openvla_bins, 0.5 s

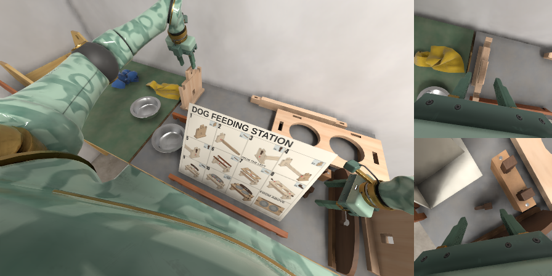R 406 190 474, -19 34 92, 70 -61 38, 74. L -89 -340 634, 12 31 94, 90 37 -24, 51. Base. Camera 575, 0 -54 -84

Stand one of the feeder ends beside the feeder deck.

128 128 128 128 128 128 171 131 139 164 128 128 128 118 128 128 128
